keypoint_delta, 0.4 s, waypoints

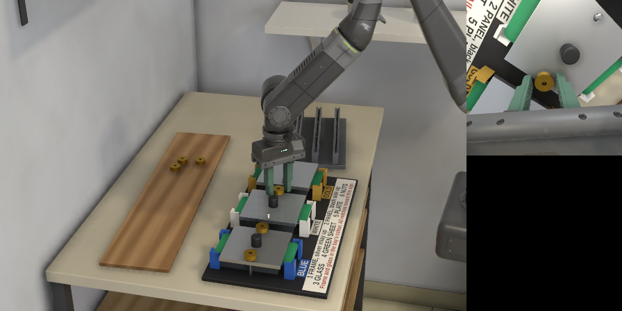R 82 880 1506, 0 100 0, -89 0 -46, 34. Base. Camera 948, -1 47 88, 100 2 0

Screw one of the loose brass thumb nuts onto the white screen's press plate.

R500500500463500528536500472
